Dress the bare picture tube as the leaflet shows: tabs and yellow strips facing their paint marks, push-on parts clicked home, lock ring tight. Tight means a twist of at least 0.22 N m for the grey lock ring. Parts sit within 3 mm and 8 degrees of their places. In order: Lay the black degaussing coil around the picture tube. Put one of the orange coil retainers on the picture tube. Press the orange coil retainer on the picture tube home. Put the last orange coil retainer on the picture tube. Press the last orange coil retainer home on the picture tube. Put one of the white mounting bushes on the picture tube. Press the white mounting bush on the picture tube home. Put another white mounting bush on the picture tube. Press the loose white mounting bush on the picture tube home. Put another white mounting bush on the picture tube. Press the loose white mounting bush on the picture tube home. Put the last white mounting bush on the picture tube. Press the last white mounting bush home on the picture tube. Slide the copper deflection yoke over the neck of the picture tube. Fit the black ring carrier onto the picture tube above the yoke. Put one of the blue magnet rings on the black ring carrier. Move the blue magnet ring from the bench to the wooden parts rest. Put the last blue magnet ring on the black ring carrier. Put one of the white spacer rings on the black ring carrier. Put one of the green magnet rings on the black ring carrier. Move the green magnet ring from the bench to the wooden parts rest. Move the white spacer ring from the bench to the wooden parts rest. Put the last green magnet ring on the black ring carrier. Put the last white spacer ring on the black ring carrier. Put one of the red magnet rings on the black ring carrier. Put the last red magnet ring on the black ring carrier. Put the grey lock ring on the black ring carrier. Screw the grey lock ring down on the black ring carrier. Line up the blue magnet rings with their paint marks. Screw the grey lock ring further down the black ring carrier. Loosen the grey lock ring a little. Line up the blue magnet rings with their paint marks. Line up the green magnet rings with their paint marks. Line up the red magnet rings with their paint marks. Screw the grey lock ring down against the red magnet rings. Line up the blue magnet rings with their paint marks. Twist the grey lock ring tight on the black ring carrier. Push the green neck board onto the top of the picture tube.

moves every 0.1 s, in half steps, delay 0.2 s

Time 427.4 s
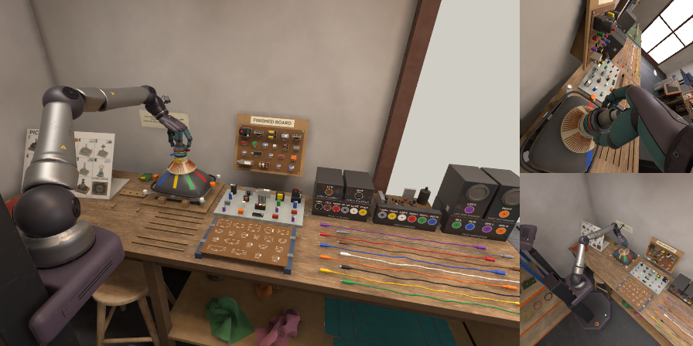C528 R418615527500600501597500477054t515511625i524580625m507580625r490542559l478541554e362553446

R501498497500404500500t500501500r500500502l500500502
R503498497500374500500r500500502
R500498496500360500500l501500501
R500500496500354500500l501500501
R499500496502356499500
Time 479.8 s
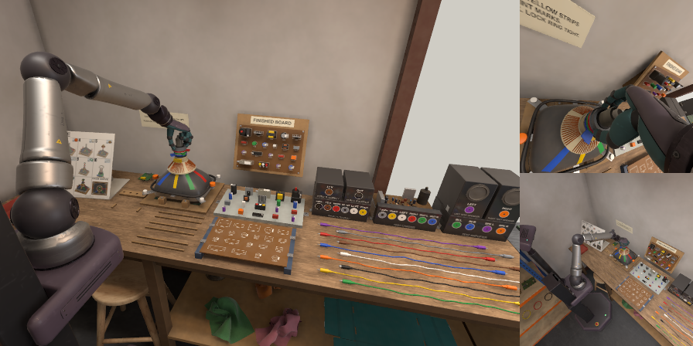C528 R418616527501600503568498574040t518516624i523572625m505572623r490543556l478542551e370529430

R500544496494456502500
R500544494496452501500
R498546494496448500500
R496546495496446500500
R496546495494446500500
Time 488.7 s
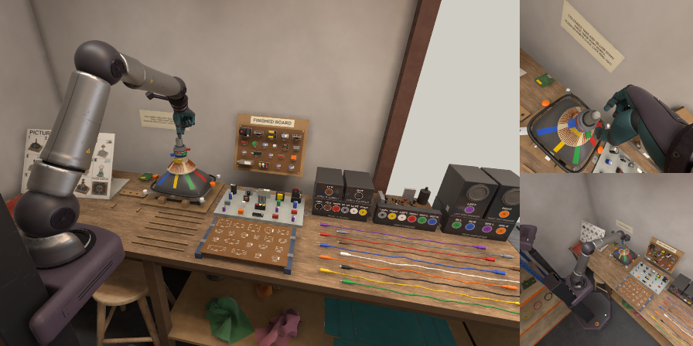C528 R421601525494600499512502599019t515523624i516570625m506544574r490541566l479539560e406520416

R505496474503586503500t501516496i502484496m500500498r500500498l501500499
R502500471503586503500t499496502i499506502m500500501r500500501l500500501
R498504473503586503500t500507499i500493499m500500499r500500499l500500499
R496506472503586503500t499492502i498509502m500500501r500500501l500500501
R492510473505586502500i499506501m500500501
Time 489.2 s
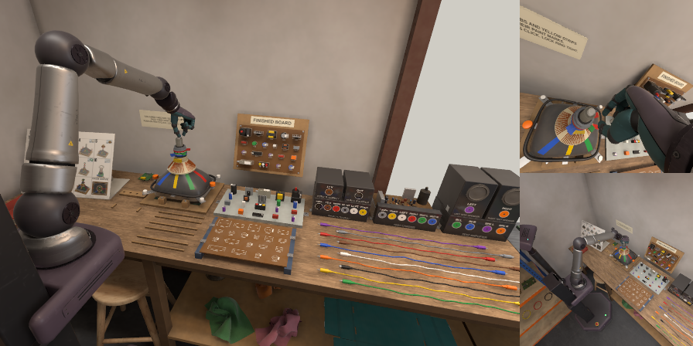C528 R422601521492600505565501576007t515531623i516562624m506544573r490540566l479539559e387517415

R486514475505586502500
R482516477504586500500
R478518481504586500500
R474520482504586500500
R472524487506586498500
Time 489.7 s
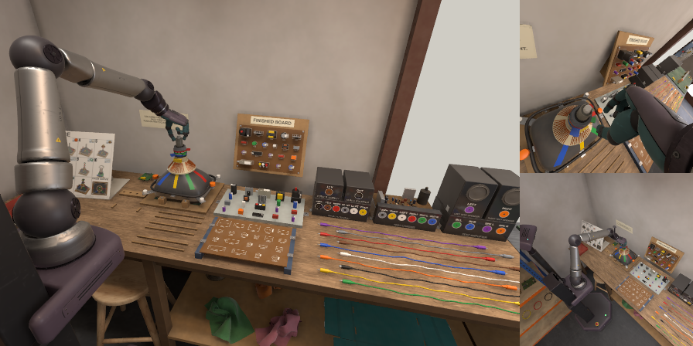C528 R420604516495599512596501528015t515525624i515568625m506544574r490540566l479539560e371522420

R469526491506584498500
R466528496506584498500
R466528500506584498500
R467528504504586499500
R469528508504584499500
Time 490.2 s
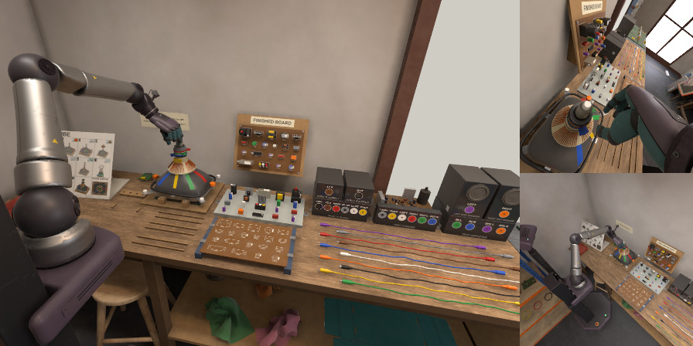C528 R414609515505599517595500470015t515525624i515568625m506544574r490540566l479539560e360533431

R472528511503580497500
R477526513503572497500
R481524512501560497500
R485520512502546499500
R491512505500528500500
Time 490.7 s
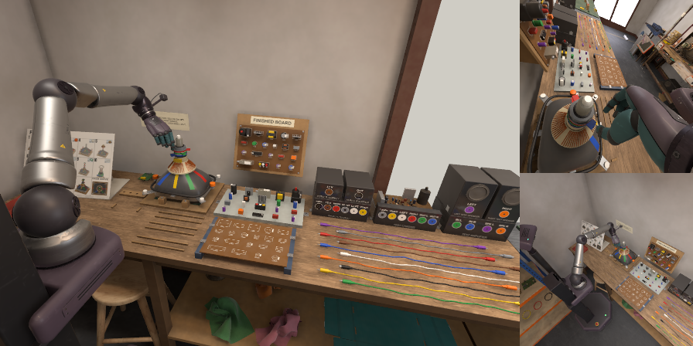C528 R408614518516598514567500426015t515525624i515568625m506544574r490540566l479539560e361550444

hold
R499500498
hold
hold
hold
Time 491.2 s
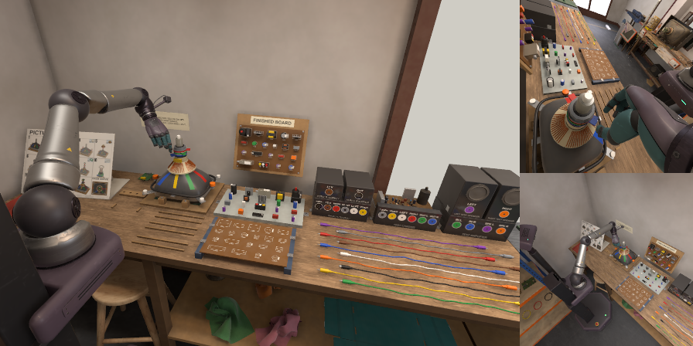C528 R407616519517598512557500418015t515525624i515568625m506544574r490540566l479539560e364555448

hold
hold
R503498497
R506498498
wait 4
R507512502
R513526506
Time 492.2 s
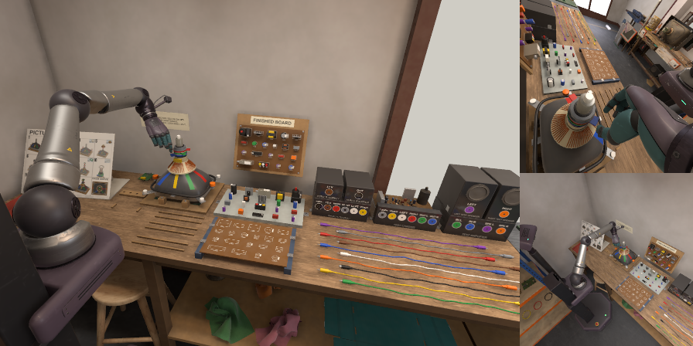C528 R407616519517598511558500418015t515525624i515568625m506544574r490540566l479539560e364555448

R513534506503502501500
R510532505
R507524502
R504518499500500500500
R504512499
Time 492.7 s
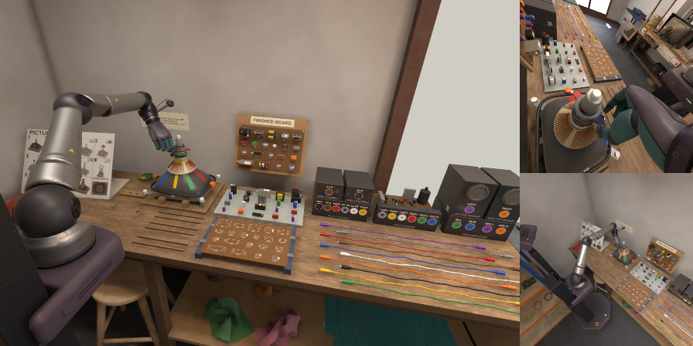C528 R409621521517598512557501418015t515525624i515568625m506544574r490540566l479539560e365558450

R501508497
R501504497
hold
hold
Rt500504500i500496500
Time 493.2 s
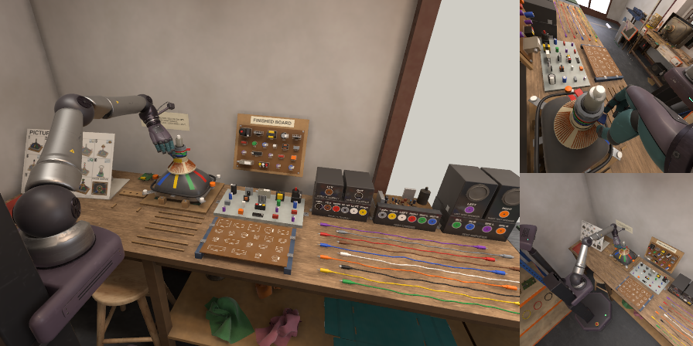C528 R409623521517598512557500418015t515525624i515568625m506544574r490540566l479539560e365559450

hold
Rt500504500i500496500
Rt500504500i500495500
hold
Rt500504500i500501500
Rt500501500i500497499
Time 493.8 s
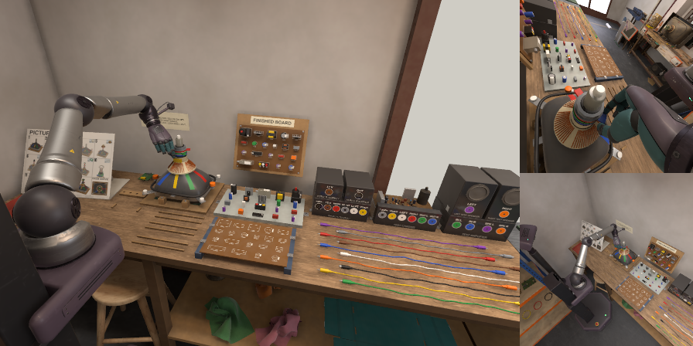C528 R409623521517598512557500418007t515530624i515562626m506544574r490540566l479539560e365559450

Rt501509498i502489497m500500498r500500498l500500498
Rt502516495i503481494m500500497r500500497
Rt502520493i504479492m500500497l501500497
Rt502518493i503483493m500500497r500500497l501501497
Rt501516494i502484494m500500497r500500497
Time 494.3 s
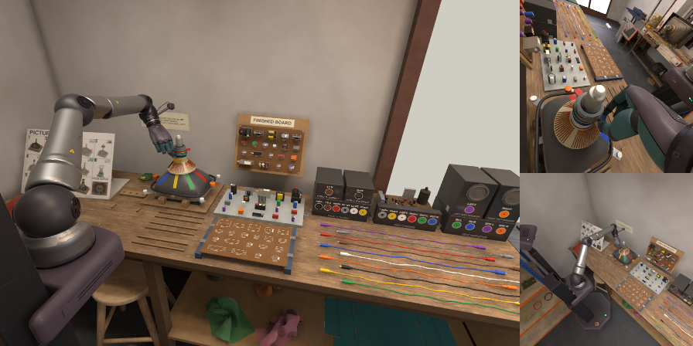C528 R409623521517598512557500418001t515534624i517558625m506544572r490540564l479539558e365559450

Rt501513496i500487495m500500497r500500497l500500498
Rt501511497i501489496m500500497r500500497l500500498
Rt501509498i501491497m500500497l500500498
Rt501506498i501494498m500500497r500501497l500501498
Rt501504499i501496499m500500497l500501498
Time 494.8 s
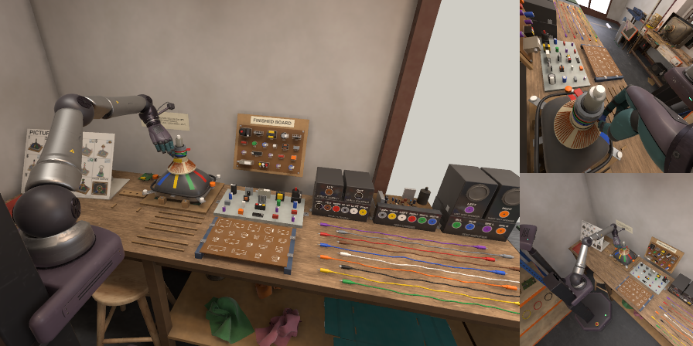C528 R409623521517598512557500418002t515534624i516558625m507544567r490540560l479540554e365559450

Rt500502499i500498499l500501499
R501498497500502500500i500498500m500500501r499501501l500500501
Rt500502500m500500503r499500502
R502500499500504500500t501505499i501495499l500499502
R502500499500504500500t501506499i501494498m500501500l501500500
Rt501505499m500500499r500501499
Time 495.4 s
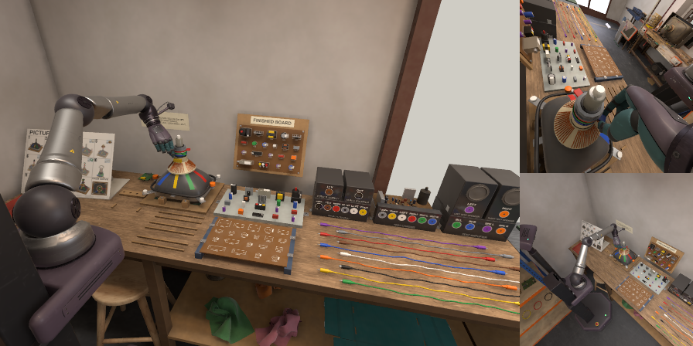C528 R409623521517598512556500417003t515533624i516559626m507544567r490541559l478541553e365559451

Rt500504499i500496499r500501500
Rt500503499i500497499m500499501r500500501l500500501
Rt500502500m500499502l500499502
Rm500500503r500499502
Rt500501500i500498500m500500503r500500502l501499502
Rr500500502
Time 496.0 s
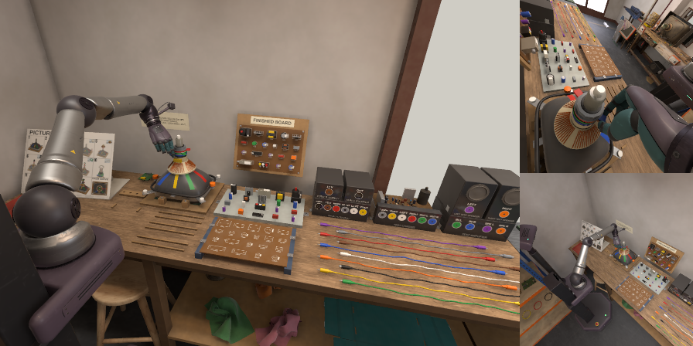C528 R409623521517598511555500416003t515533624i516559625m507543568r490541560l478540555e366560451

Rm500500502r500500502l501500502
Ri500498500l500500501
R501500497t500501500i500499500m500500499r500500499l500500499
R499500496t500499500i500501500m500500499l500500499
Rt500497500i500503499
R499498496t500496500i500504499
R499492496
R497486493t500499500i499503500m500500501r500500501l500500501
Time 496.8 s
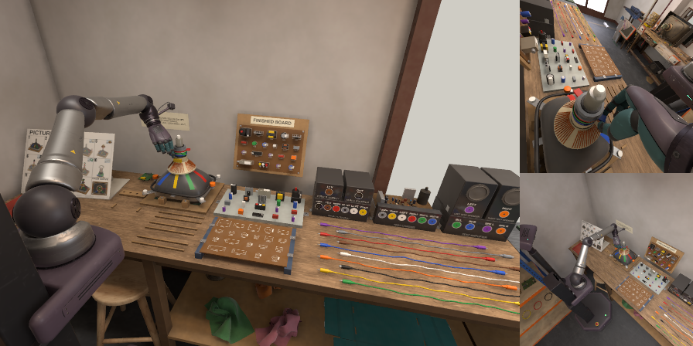C528 R409624521517598511555500417006t515531625i516561625m507544570r490541562l478539556e365560451

R491476488m500500502r500500502l500500502
R486468486
R487464484502490499500m499500502r500500502
R495466482502478499500t500499500i500501500m499500502r500500502l501500502
R504470483501462497500
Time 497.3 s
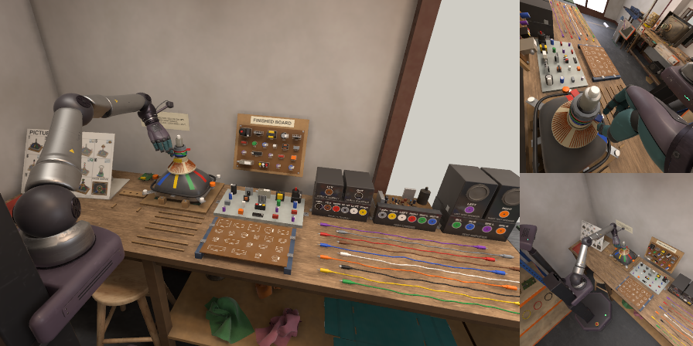C528 R407620520517598512555500417010t515529625i515564625m507544572r490541564l478539558e364557449

R513474484503448497500m500500502
R522478485505436496500m500500501r500499501
R528480485505426496500
R533484485505422496500
R535488486507418495500
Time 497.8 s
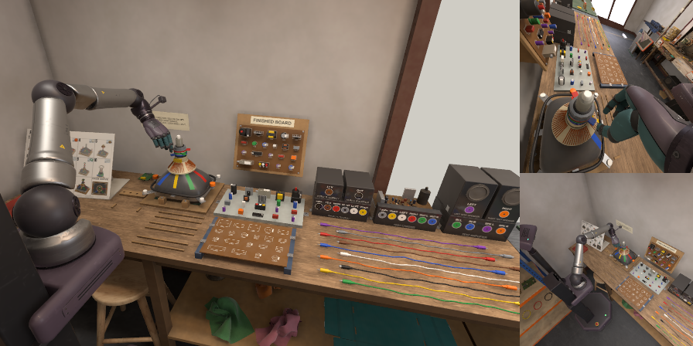C528 R409615517514597518578500437011t515528625i515565625m506543574r490540566l479539560e357543438

R541490489507418497500
R541492490508418499500
R542494492508418499500
R543498494508418499500
R542500497509418501500
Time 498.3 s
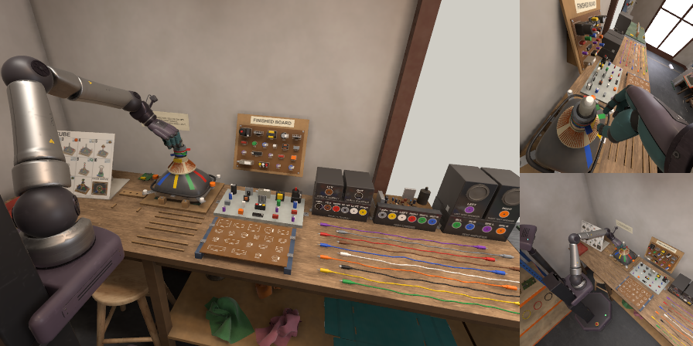C528 R416613516503596527599500488011t515528625i515565625m506543574r490540566l479539560e360528424

R540500499507418502500
R537500501507422502500
R533500502507430502500
R527500503507442502500
R521498505505456502500
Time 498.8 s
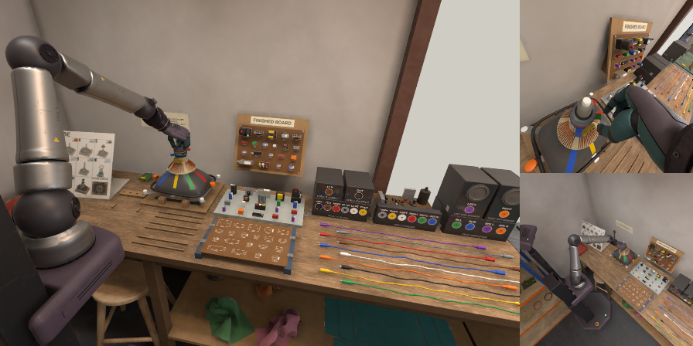C528 R422614516486595528591501542011t515528625i515565625m506543574r490540566l479539560e379518417

R514498503504472500500
R507496502
hold
hold
hold
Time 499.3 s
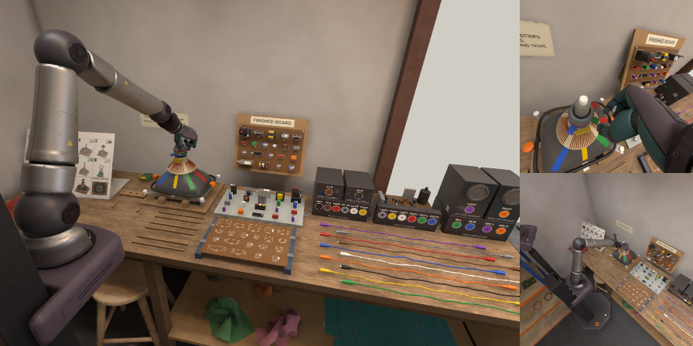C528 R425614516479594526578500563011t515528625i515565625m506543574r490540566l479539560e392517414

hold
R497514503
R493526509501500502500
R492534512
R493530509
R497524503
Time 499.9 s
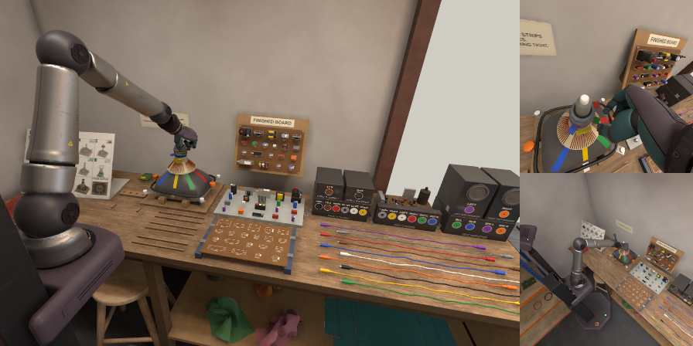C528 R425616517478594527577500563011t515528625i515565625m506543574r490540566l479539560e392518416

R498518501
R501514497
R501510497
hold
hold
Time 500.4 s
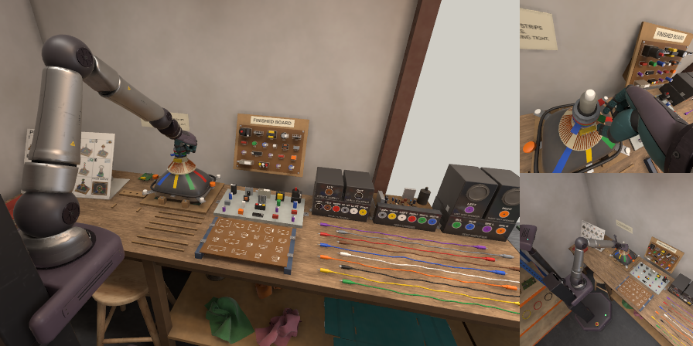C528 R424621519478594527577500563011t515528625i515565625m506543574r490540566l479539560e391520419

hold
Rt500505500i500496500
hold
Rt500502500i500497500
Rt501507498i501494498m500500499r500500499l500500499
Rt501514496i502487496m500500497r500500497l500500497
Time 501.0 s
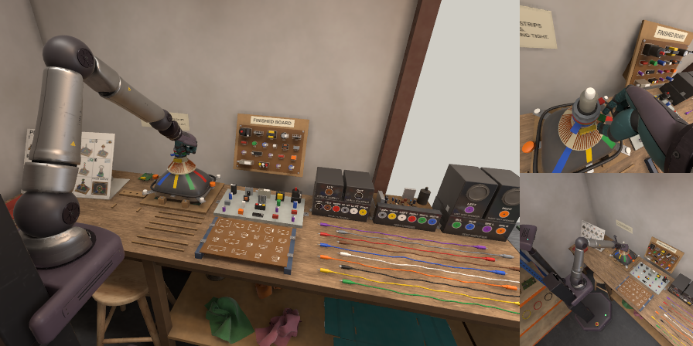C528 R424621519478594527577500563005t515532625i515562625m506543574r490540566l479539560e391520419

Rt502520493i503482493
Rt502521492i503480492m500500497r500500497
Rt502519493i503482493m500500497r500500497l501501498
Rt502516494i503484494m500500497l501501498
Rt501514495i502487495m500500497r500500497l501501498
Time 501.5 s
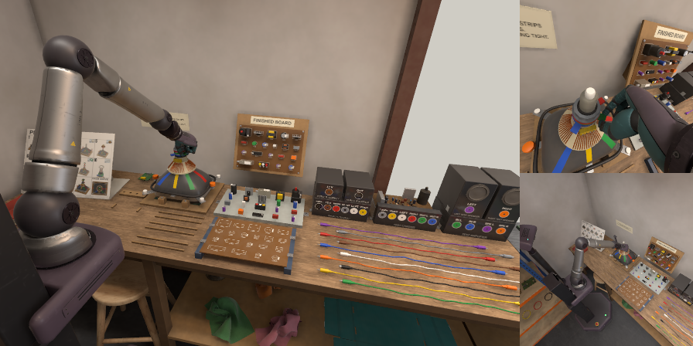C528 R424621519478594527577500563001t515536624i516559624m506544571r490540563l479539557e391520419

Rt501512496i502489496m500500497r500500497l500500498
R499498498500502500500t501510497i501491497m500500497l500500498
R499498496500506500500t501509497i501492497m500500497r500501497l500500498
R496500495500508500500t501508498i501492498m500500497l500501498
R496500495500510500500t501507498i501493498
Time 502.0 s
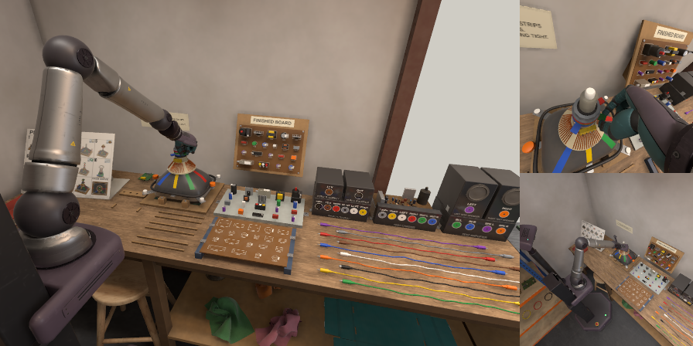C528 R424621519478594527578500562001t515535624i516560625m506544566r490540558l479540553e390520419

R496498495500512500500i501492498m500501498r500501499l500501499
R498498494500514500500i501493498l500501499
R498498494t501505498i501495498r499502499
Rt501504499i501496499m500500501r499502500
R500500496500504500500t500503499i500497499m500500502r500501501l501499501
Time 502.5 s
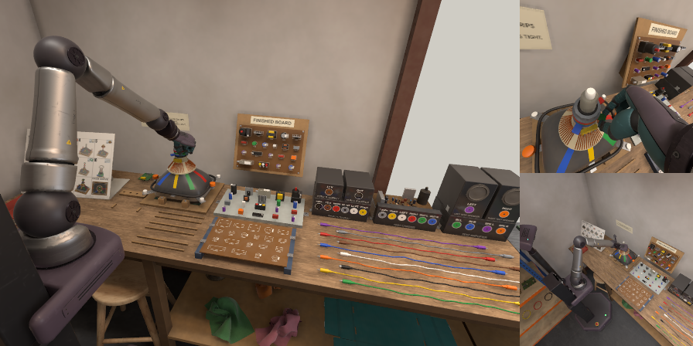C528 R423621518480594529583500556002t515535624i516560625m506545563r490542556l478542551e384520420

Rt501507498i501493498
Rt501509497i501490497
Rm500500499r500500499
Rl500501499
Rr499501499
hold
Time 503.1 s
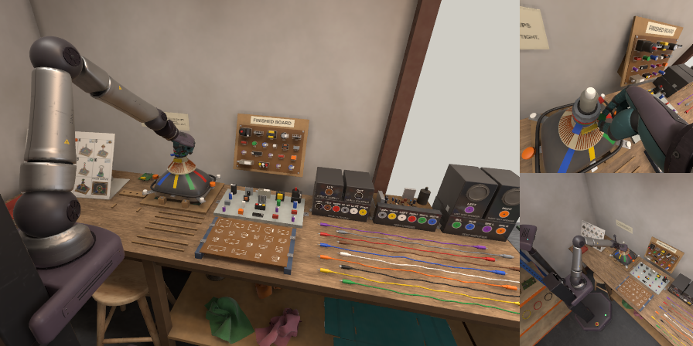C528 R423621518481594529584500555002t515535624i516559625m507545564r490542557l479542551e383521421

Rt501504499i501496499
R501500497t500501500i500501500r501499500l500499501
Rt500498500i500502500
Rt500498500
R501496497i500501500
R502490495
R506482489t500499500m500500501r500500501
R511472483t500498500m500499505r499499502l500500502
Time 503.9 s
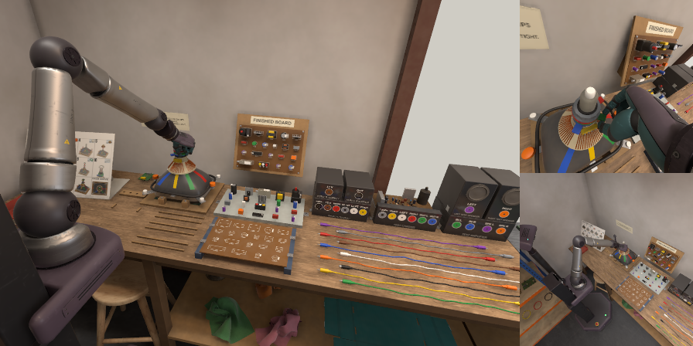C528 R423621518481594529584500555005t515533624i516562625m507545563r491542557l478541552e383520420

R515466483500494500500i499501500m500499504r499499506l501497503
R517466489497484499500i499501500m500498505r499500504l501498505
R517470500497468497500t500498500i499502500m500500506r500499503l500500503
R517474511494452496500r500500502l500500503
R517478521495436493500i500501500r500500502l500500503
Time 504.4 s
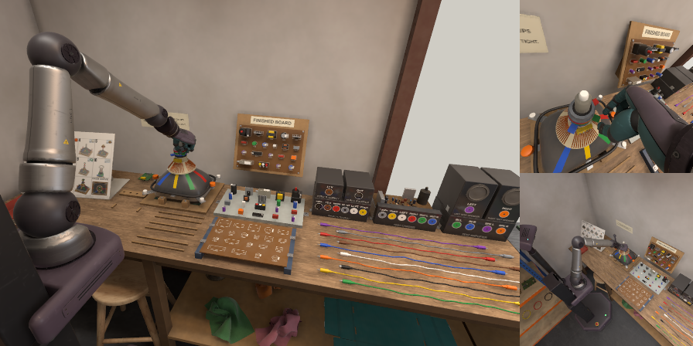C528 R425616516480594527581500559007t515531624i515563625m507543569r490541562l479539556e389517415

R515478528495426493500m500500502r500500502
R515482533497420493500r500500502
R512482536497416493500r500500502
R512484536499416492500r500500502e645570504
R509488535501420491500r500499501
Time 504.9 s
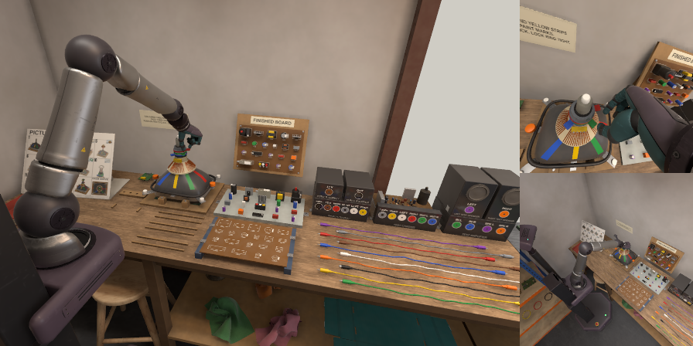C528 R428613520476596512548501588009t515529624i515565625m507543574r490541565l478539559e416522412

R510492531502428493500
R508494527502442493500
R505496519500458496500
R502498510501476497500
hold
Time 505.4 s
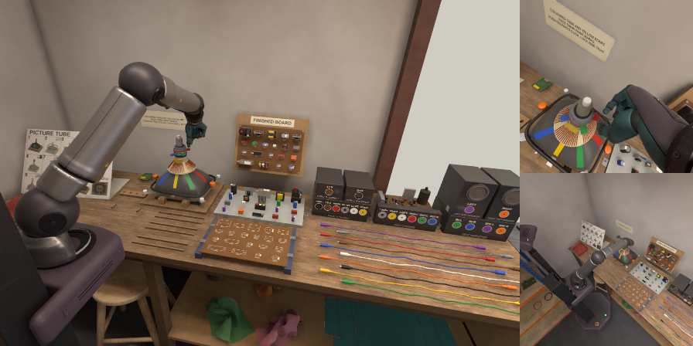C528 R430612526478598500500500600009t515529624i515565625m507543574r490540566l478539559e435535415

R500498500
hold
hold
hold
hold
hold
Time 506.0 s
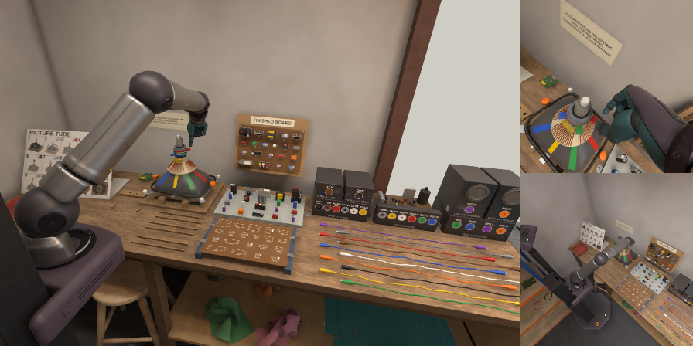C528 R430611527479598498492500600009t515529624i515565625m507543574r490540566l478539559e436537416

R495500498
hold
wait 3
R492512497
R484524498
R483532496
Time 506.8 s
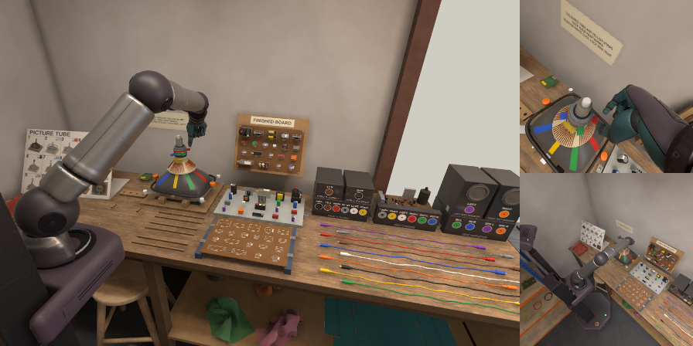C528 R429612527479598499492500600009t515529624i515565625m507543574r490540566l478539559e436537416

R486530497
R492524497
R497518497
R499514498
R499510498
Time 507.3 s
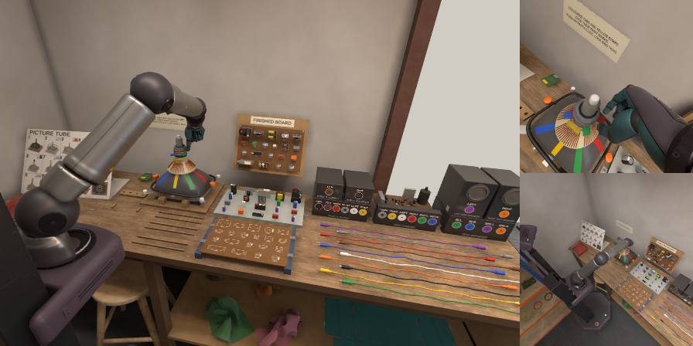C528 R427618527479598498492500600009t515529624i515565625m507543574r490540566l478539559e437538417

hold
hold
hold
Rt500503500i500496500
hold
Rt500503500
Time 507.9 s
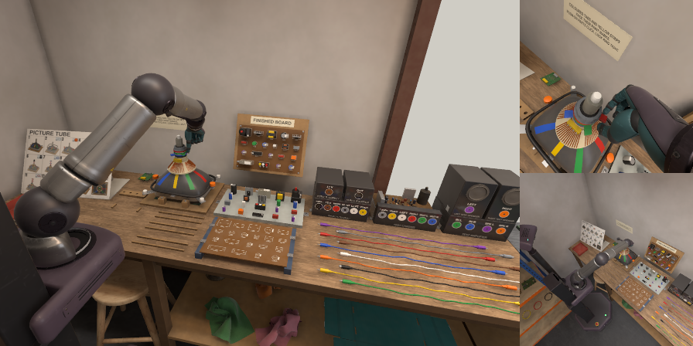C528 R427619527479598498492500600009t515529624i515565625m507543574r490540566l478539559e437538418

Rt501504499i501496499
Rt500501500i500499500
Rt500506499i501493498m499500499r500500499l501500499
Rt501514496i502485495m500500497r500500497l501500497
Rt502520492i504479491
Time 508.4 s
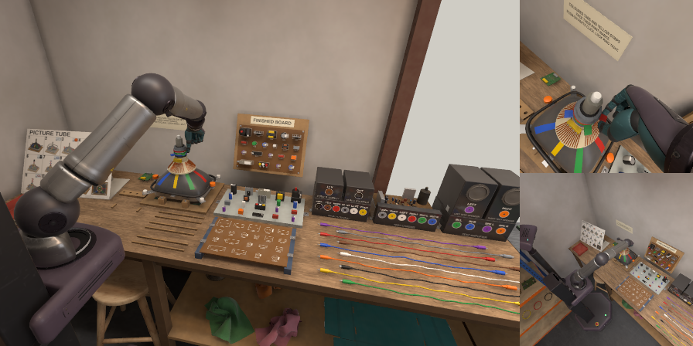C528 R427619527479598498492500600003t515533624i516560625m507543574r490540566l478539559e437538418

Rt502518494i503482493m500500497r500500497
Rt502516495i503484494m500500497r500500497l501501498
Rt501514495i501485494m500500497l501501498
Rt501511496i502488496m500500497r500500497l500501498
Rt501508497i501491497m500500497r500500497l500500498
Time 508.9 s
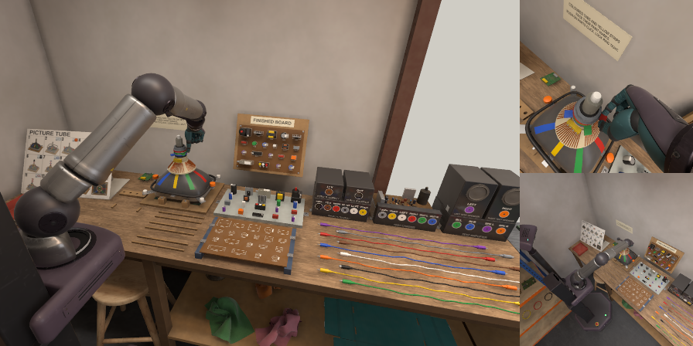C528 R427619527479598499493500600001t515535624i516558625m507543569r490540561l479540555e437538418

Rt501506498i501493498m500500497l500500498
Rt501505499i501494498m500500497r500501498l500501498
Rt501507498i501493498r500501498
R500498496500506500500m500501498l500501499
R502498493500514500500r500501499l500501499
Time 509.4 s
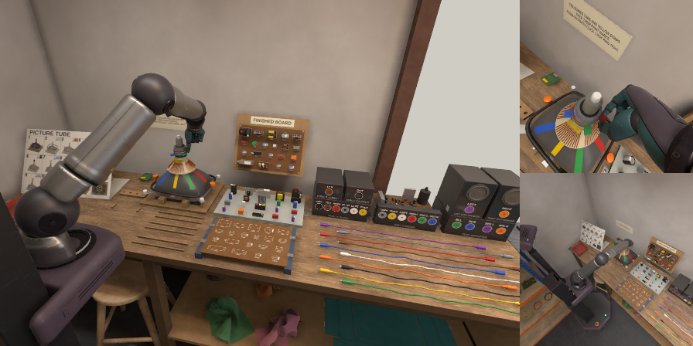C528 R427619527479598498492500600002t515534624i516559625m507543565r490541558l479541552e437538418

R501498491500520500500m500501499
R498498490500522500500m500501499r499501499
R498498490500522500500t501506498r499501499
R498498490500522500500r499502499
R500498489500524500500
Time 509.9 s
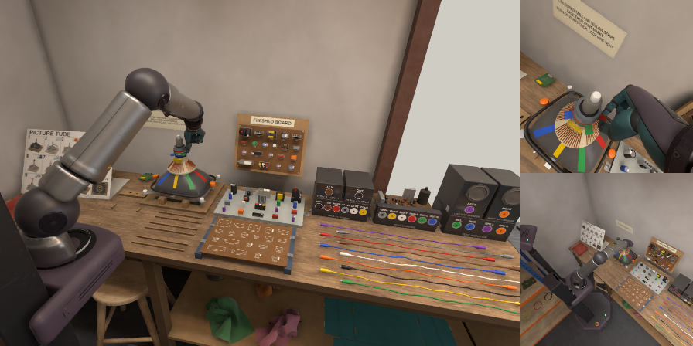C528 R427619526479598501504500600003t515534624i516559625m507545563r490542556l478542551e433534417

R498498488500522500500t501507498r500501500
R499498492500516500500t501509498i501492497
Ri501491497
hold
Ri501492498
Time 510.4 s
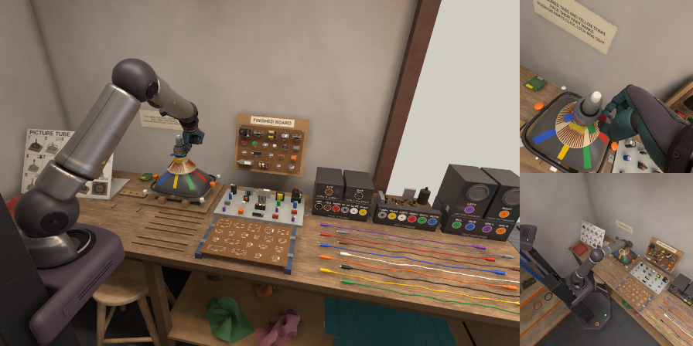C528 R427619525479598503517500599003t516534624i516558625m507545563r490543556l478542551e428530416

Rt500507498i501493498
Rt500505499i501495499m500500501
Rt500503499i500496499m500499502r500500501l501499501
Rt500502499i500497499m500499503r500499502l501499502
Rt500501499i500498499
R499500498t500501500i500499500m500501500r500500499l500501500
Rt500499500i500501500m500500498l500500499
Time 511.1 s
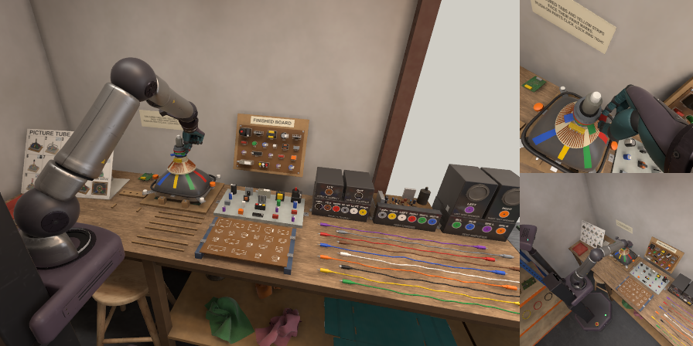C528 R427619525479598503517500598003t515533624i516559625m507544565r490542558l479541553e427530416

Rt500497500i500503500m500500498l500500499
R501498497i500503500m500500499l500500499
R503494497
R507486495i499502500m500500502r500499502l500500502
R513476495m500499507r500498506l500499503
R519470495m499500505
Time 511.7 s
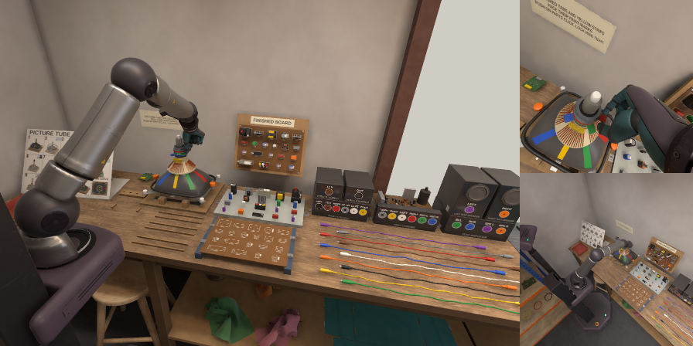C528 R427619525479598503517500598008t515530624i516563625m507545564r490542557l478541552e428530416

R518474495t500500501m499500503l501498505
Rm500500502r500500502l501499504
Rm500500502r500500502l500500503
Rm500500502r500500502l500500502
Rm500500502r500500502
